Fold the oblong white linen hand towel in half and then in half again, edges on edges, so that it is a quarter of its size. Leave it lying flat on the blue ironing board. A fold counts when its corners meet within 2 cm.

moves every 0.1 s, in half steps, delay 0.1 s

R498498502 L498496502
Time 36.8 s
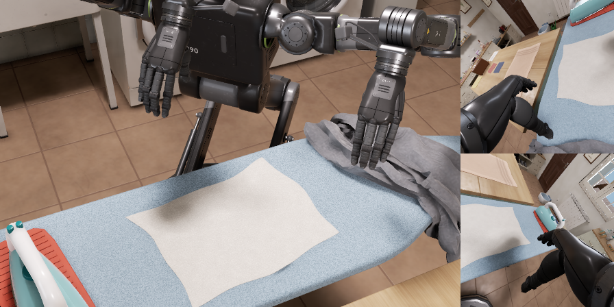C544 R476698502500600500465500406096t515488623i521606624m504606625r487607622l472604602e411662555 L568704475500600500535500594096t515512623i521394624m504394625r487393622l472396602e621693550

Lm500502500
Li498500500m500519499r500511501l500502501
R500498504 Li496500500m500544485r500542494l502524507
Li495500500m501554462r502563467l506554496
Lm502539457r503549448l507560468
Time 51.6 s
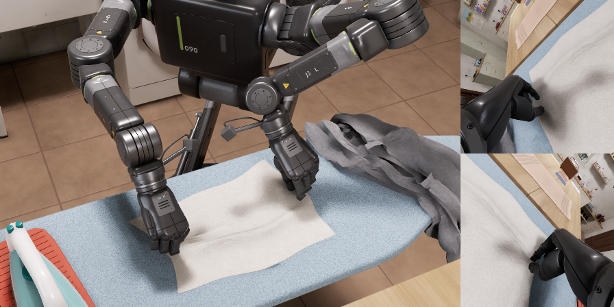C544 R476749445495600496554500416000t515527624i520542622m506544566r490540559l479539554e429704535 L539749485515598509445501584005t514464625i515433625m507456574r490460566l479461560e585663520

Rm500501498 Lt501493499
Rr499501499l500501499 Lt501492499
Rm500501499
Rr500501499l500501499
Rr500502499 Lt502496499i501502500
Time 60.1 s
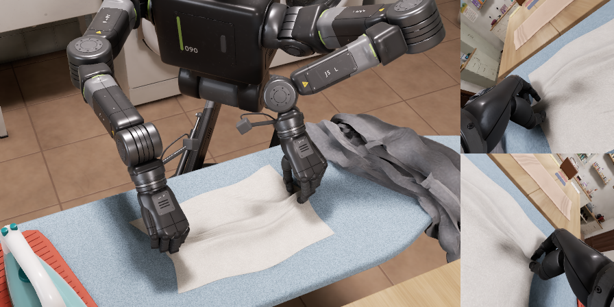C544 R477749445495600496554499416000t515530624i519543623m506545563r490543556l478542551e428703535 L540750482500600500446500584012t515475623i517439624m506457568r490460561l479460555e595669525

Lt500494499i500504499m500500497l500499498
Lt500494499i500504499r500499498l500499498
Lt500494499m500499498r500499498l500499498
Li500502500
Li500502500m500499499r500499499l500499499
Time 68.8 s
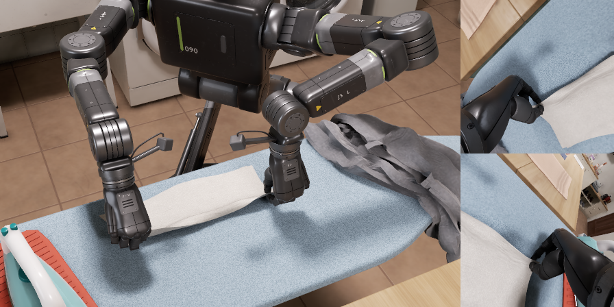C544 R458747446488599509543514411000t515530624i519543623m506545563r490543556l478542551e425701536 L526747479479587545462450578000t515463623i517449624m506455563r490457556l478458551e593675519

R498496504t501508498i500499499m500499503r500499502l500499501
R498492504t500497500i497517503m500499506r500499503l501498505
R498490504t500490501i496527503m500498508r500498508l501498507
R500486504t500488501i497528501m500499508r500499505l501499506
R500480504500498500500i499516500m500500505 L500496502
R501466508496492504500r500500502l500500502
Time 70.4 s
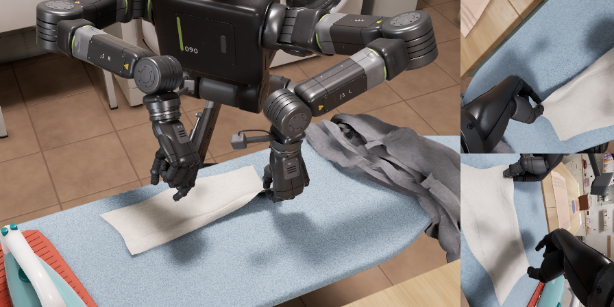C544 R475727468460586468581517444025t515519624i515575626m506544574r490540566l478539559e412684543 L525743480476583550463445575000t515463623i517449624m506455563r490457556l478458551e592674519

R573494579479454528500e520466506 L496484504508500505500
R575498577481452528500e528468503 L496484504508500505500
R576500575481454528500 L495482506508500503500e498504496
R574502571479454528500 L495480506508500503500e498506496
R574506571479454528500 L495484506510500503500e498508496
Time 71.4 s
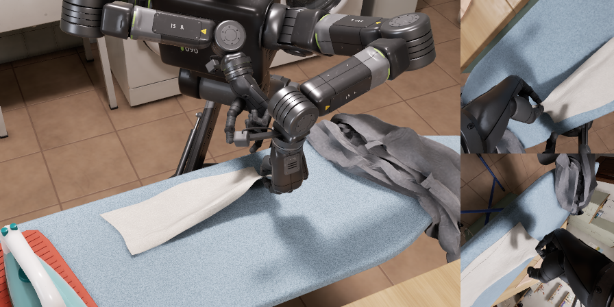C544 R512728500476546414586551503025t515519624i515575626m506544574r490540566l479539559e429675542 L523736481471574561468432566000t515463623i517449624m506455563r490457556l478458551e591675517

R540544522482460524500e522564474 L496488504504500502500
R523546508484468519500e510568477
R514540501489474515500e504562482 L498494502502500500500
R504524498493486509500e499540490
R500508500498494504500
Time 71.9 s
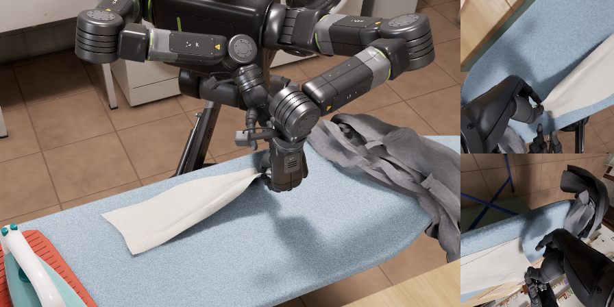C544 R522737504496531405571567519025t515519624i515575626m506544574r490540566l479539559e434688536 L522734482470571564469430564000t515463623i517449624m506455563r490457556l478458551e590675517

hold
hold
hold
R499508488492502501500e505524494
R499516472486502503500e507546491
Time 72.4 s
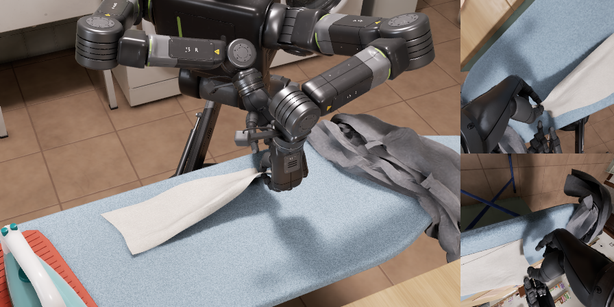C544 R523739503500529404568570521025t515519624i515575626m506544574r490540566l479539559e433690536 L522734482470571564469429563000t515463623i517449624m506455563r490457556l478458551e590674517

R491522461482502504500e499560490
R482516458484502505500e488556495
R475512468488502503500e480546498
R476504480e480532500
R485502493e486518501
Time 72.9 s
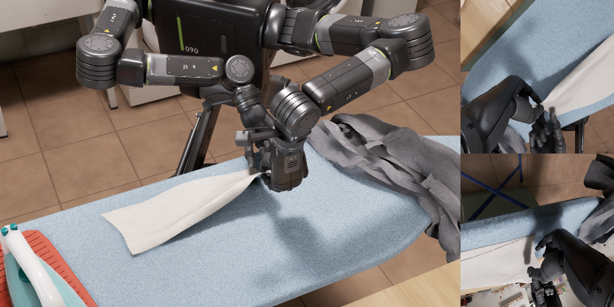C544 R520743494497517402567574511025t515519624i515575626m506544574r490540566l479539559e432702534 L522734481470571564469429563000t515463623i517449624m506455563r490457556l478458551e590674517

R494498497e496506500
hold
hold
hold
hold
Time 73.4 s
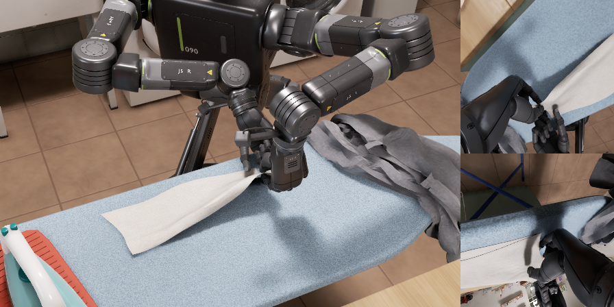C544 R518744493497517401567574511025t515519624i515575626m506544574r490540566l479539559e430705534 L522734482470571564469429563000t515463623i517449624m506455563r490457556l478458551e590675517

Rt500505500i500495500
hold
Rt500505500i500495500
Rt500504500i500495500
Rt500504500i500495500
Rt500504500i500494500
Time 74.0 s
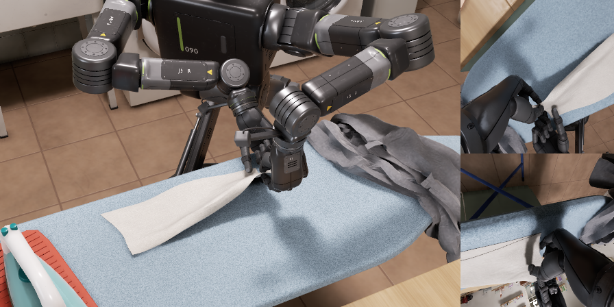C544 R518744493497517401567574511017t515525624i515568626m506544574r490540566l479539559e430705534 L522734482470571564469429563000t515463623i517449624m506455563r490457556l478458551e590675517

Rt500505500i500494500
Rt500505500i500494500
Rt500505500i501494500
Rt500505500i501494500
Rt500505500i501494500
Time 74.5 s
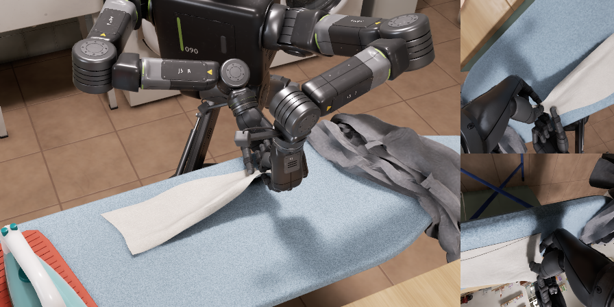C544 R518743493497517401567574511005t515532625i516559626m506544574r490540566l479539559e430705534 L522734482470571564469429563000t515463623i517449624m506455563r490457556l478458551e590675517

Rt500505500i501494500
Rt500505500i501494499
Rt500505500i501493498
Rt500507499
Ri500496499
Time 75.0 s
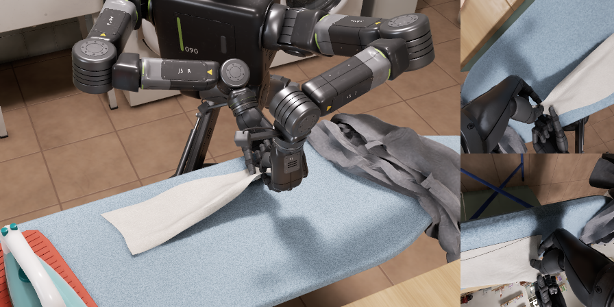C544 R518743493497517401567574511000t515537625i517553626m506544574r490540566l479539559e430705534 L522734482470571564469429563000t515463623i517449624m506455563r490457556l478458551e590675517

Rt501509497i501492497
Rt501514495i502486495m500500497r500500497l500500498
Rt502518493i503482493l501500497
Rm500500497r500500497
Rm500500497r500500497l501501497
Rm500500497r500500497
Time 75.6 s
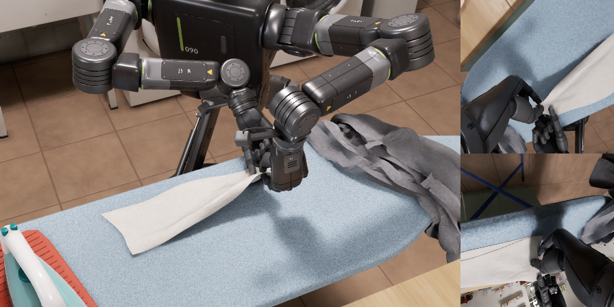C544 R518743493497517401567574511000t515537625i516552626m506544571r490540563l479539556e430705534 L522734482470571564469429563000t515463623i517449624m506455563r490457556l478458551e590675517

Rm500500497r500500497l500500498
Rm500500497r500500497l500500498
Rm500500497l500500498
Rm500500497r500501498l500501498
Rm500500497
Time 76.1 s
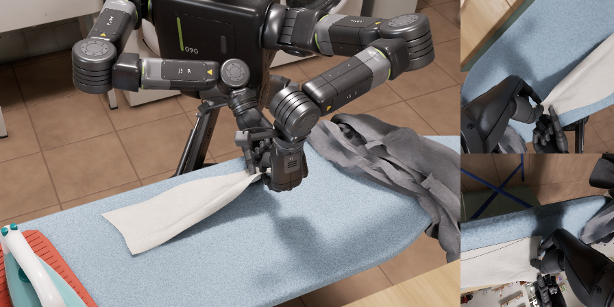C544 R518743493497517401567574511000t515537625i516552626m507544566r490540558l479540553e430705534 L522734482470571564469429563000t515463623i517449624m506455563r490457556l478458551e590675517

Rm500501498r500501499l500501499
Rr499501499l500501499
Rm500501499
Rr500501499
Rr500502499
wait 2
Lt501491497i501507497m500500501
Lt501500500i500497500m500502503r500500503l501502503
Lt500510501i499485501m500501506r500502505l501502506
Lt500514501i498482501m500500509r500503508l501502507
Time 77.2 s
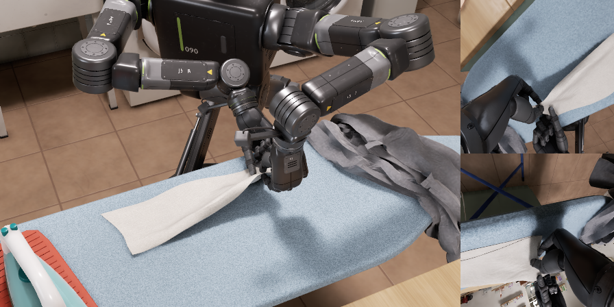C544 R518743493497517401567574511000t515537625i516552626m507545563r490543556l478542551e430705534 L522734482470571564469429563000t515463623i517447624m506456564r490457557l478459552e590675517

Lt499513501m500500507r500502506
Lt500506501m500500505r500501504l500501503
Lr500500502
hold
hold
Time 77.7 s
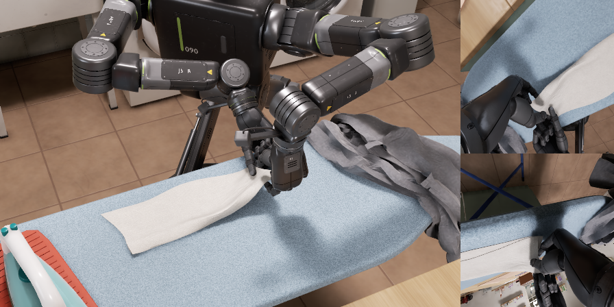C544 R518744493497517401567574511000t515537625i517552626m507545563r490543556l478542551e430705534 L522734482470571564469429563019t515477625i515429625m507457574r490460566l478461560e590675517

hold
L506490501498500500500
L518476496496500498500
R492490499502500496500e490508501 L537458493490500495500
R482476494507498491500e469514505 L551442497485500493500
R469460489514496483500 L560430505477500490500
R455448482518494478500 L565422512471500487500
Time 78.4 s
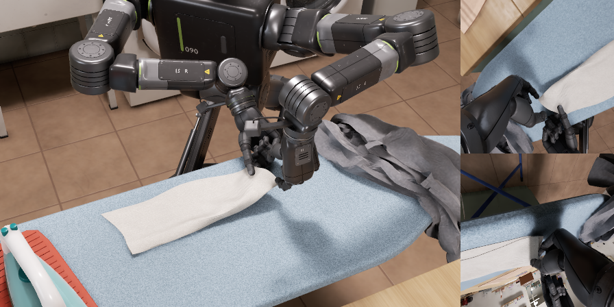C544 R517742492498519402568572512000t515537625i517552626m507545563r490543556l478542551e427706535 L529727480472575560467434567019t515477625i515429625m507457574r490460566l478461560e594673521

R448440477523494472500 L565424516467500485500
R442436475525494470500 L563426518467500483500
R444438475527494468500 L555438517471500485500
R442440473527494468500 L545448516475500488500
R444442473527494466500 L529466513483500490500
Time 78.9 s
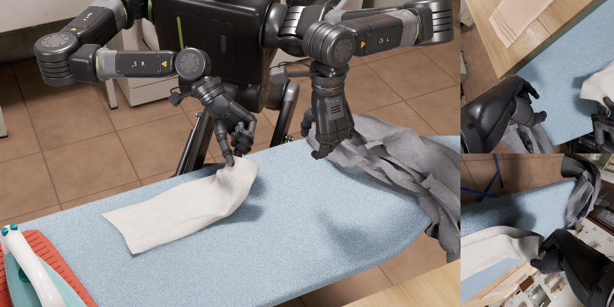C544 R505729487509537407582551528000t515537625i517552626m507545562r490543556l478542551e408704541 L545710482481591538460458582019t515477625i515429625m507457574r490460566l478461560e605672533

R444448473525496466500e456528522 L511482507
R442454473525496466500e466538519 L502494504
R444462473525496466500
R444468475525498466500
R446476477523498466500
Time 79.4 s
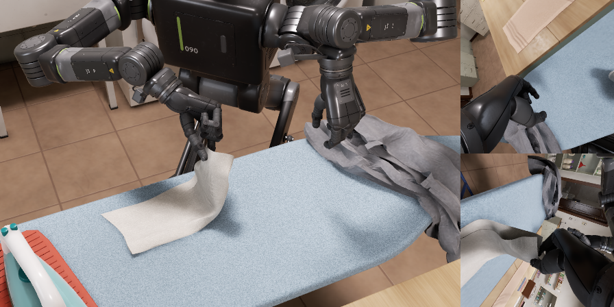C544 R492717480526552418590517540000t515537625i517552626m507545562r490543556l478542551e397710546 L549706483485594531459466584019t515477625i515429625m507457574r490460566l478461560e607673536

R446484475521498466500
R448494475519498464500
R446506475519500464500
R442516475519500464500
R442524475519500464500
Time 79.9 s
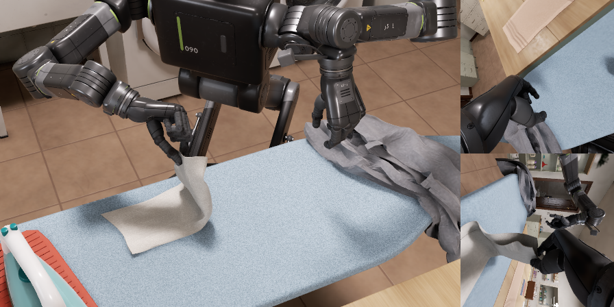C544 R480715473544555429589482541000t515537625i517552626m507545562r490543556l478542551e394722550 L549706483485594531459466584019t515477625i515429625m507457574r490460566l478461560e607673536

R444532475518500461500
R444540473518500461500
R442546473518500461500
R442548475517500463500
R442552475517500463500
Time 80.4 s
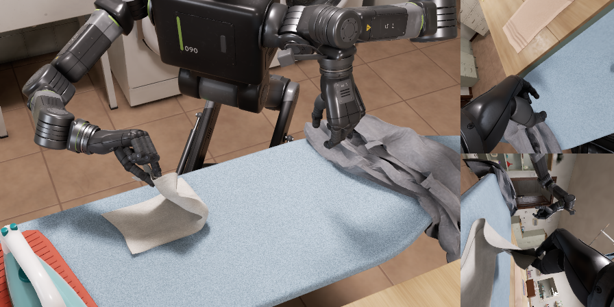C544 R466723467561549438577448536000t515537625i517552626m507545562r490543556l478542551e396738554 L549706483485594531459466584019t515477625i515429625m507457574r490460566l478461560e607673536

R448548477515500467500e522530500
R457542482512500473500e518518498
R471528489508500483500
hold
R496500500500500498500
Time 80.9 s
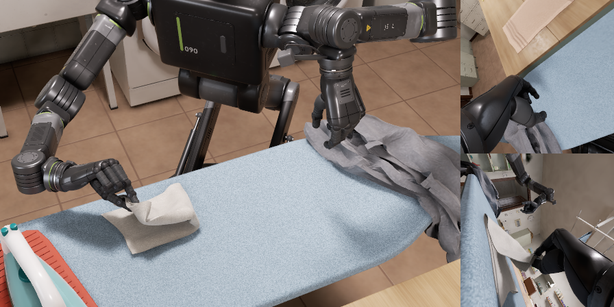C544 R456734462572539443562427528000t515538625i517552626m507545562r490543556l478542551e401745554 L549706483485594531459466584019t515477625i515429625m507457574r490460566l478461560e607673536

hold
hold
hold
hold
hold
hold
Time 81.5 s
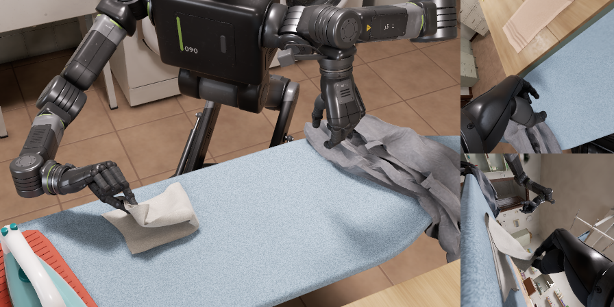C544 R455735461573538444560425528000t515538625i517552626m507545562r490543556l478542551e402745554 L549706483485594531459466584019t515477625i515429625m507457574r490460566l478461560e607673536

hold
R488508499502500496500
R478518496503500494500
R470526493503500492500
R472526494503500492500
R474526494
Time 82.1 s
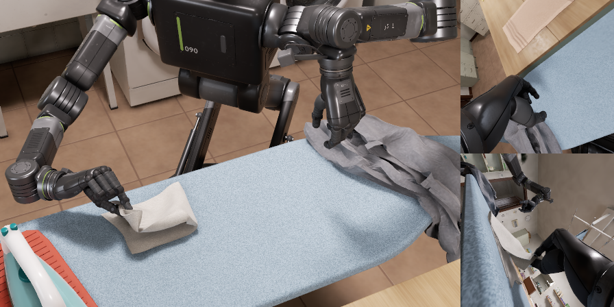C544 R451738460575537444558423527000t515538625i517552626m507545562r490543556l478542551e403745553 L549706483485594531459466584019t515477625i515429625m507457574r490460566l478461560e607673536

R478524494502500496500
R488514497
hold
hold
hold
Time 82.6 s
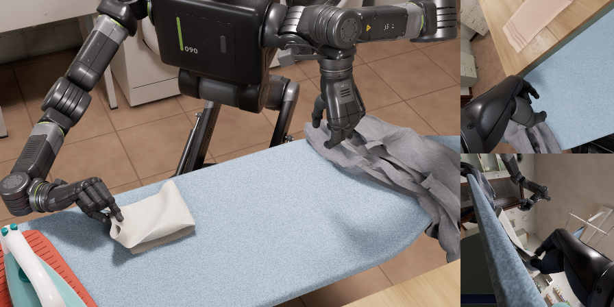C544 R448743458576535445555421526000t515538625i517552626m507545562r490543556l478542551e405744551 L549706483485594531459466584019t515477625i515429625m507457574r490460566l478461560e607673536

R498498504
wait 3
Rt501514495i502487495m500499502r500499501l500500501
R500496502t501503498i500499499m500499505r500499502l501498503
Rt500493499i499511500m500499510r500497506l501497505
Rt500490499i499514499m500501507r500498505l500499504
Rt500490500i499513499r500499504l500499503
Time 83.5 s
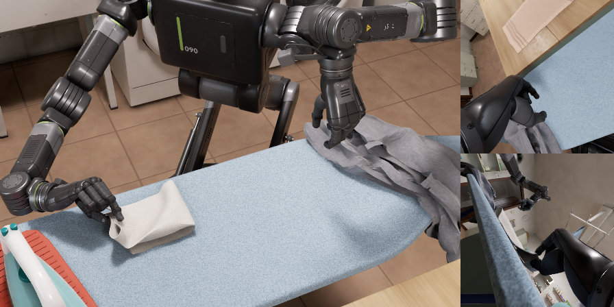C544 R447743458576535445556421526000t515536624i516555626m507544568r490541559l479540554e405744551 L549706483485594531459466584019t515477625i515429625m507457574r490460566l478461560e607673536

Rt500495500i499506500m500500502
Rr500500502l501500502
Rr500500502l501500502
R498496504m500499501r500500502
R496496502r500500502l500500502
R492496499l500500501
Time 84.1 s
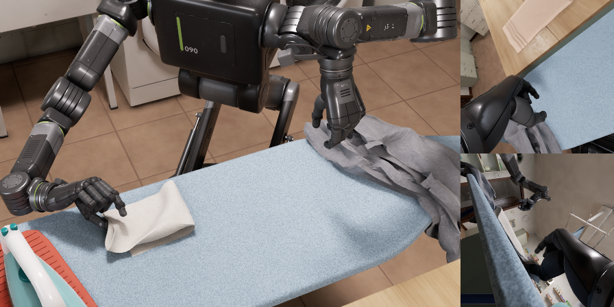C544 R447743458576535445556421526014t515527624i515567625m507544573r490540564l479539558e405744551 L549706483485594531459466584019t515477625i515429625m507457574r490460566l478461560e607673536

R486496497
R474494496
R463490493500500504500
R460476498497498514500
R465460509494496526500
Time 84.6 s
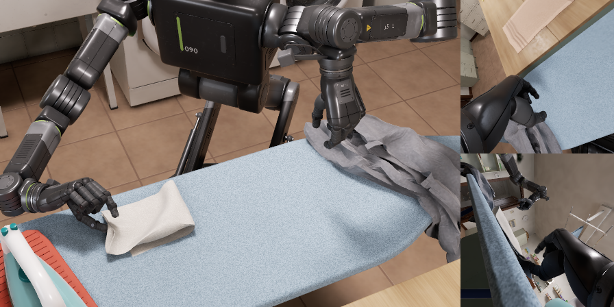C544 R443742457575536445556421526013t515527624i515567625m507543574r490540566l479539560e405739549 L549706483485594531459466584019t515477625i515429625m507457574r490460566l478461560e607673536

R474448518491494531500
R488448523493494535500
R500452524493494535500e461466513
R504454522495494538500
R506456521495494536500
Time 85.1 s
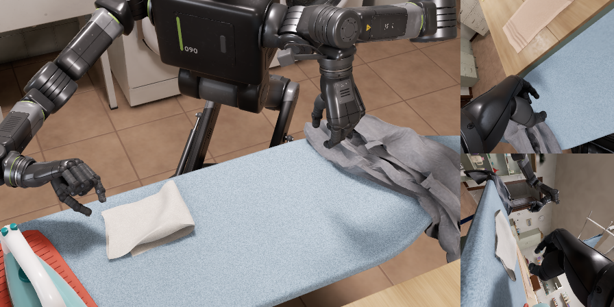C544 R437732460566551445573440533013t515527624i515567625m507543574r490540566l479539560e397731550 L549706483485594531459466584019t515477625i515429625m507457574r490460566l478461560e607673536

R508454521495494536500
R510458521495494536500
R510456521497494536500
R511462517497496532500
R507468515498496526500
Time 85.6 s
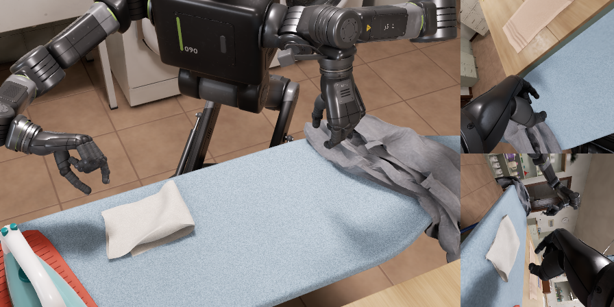C544 R439723465550568446586467539013t515527624i515567625m507543574r490540566l479539560e392720550 L549706483485594531459466584019t515477625i515429625m507457574r490460566l478461560e607673536

R505480510499498516500
hold
hold
hold
R516504497500498504500t500496500i500504500
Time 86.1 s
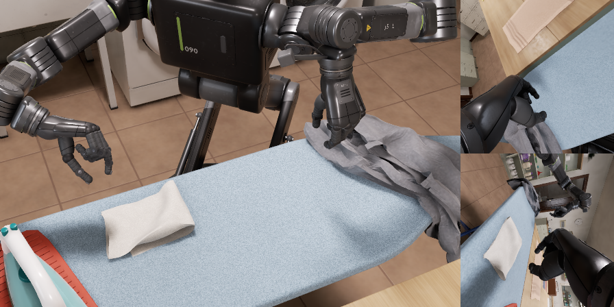C544 R440719466542573446589479540013t515527624i515567625m507543574r490540566l479539560e392715550 L549706483485594531459466584019t515477625i515429625m507457574r490460566l478461560e607673536

R539508491499498508500
R564514486497498512500i500503500
R574518483497500512500e532492479
R584524479497500514500
R588528478497500516500
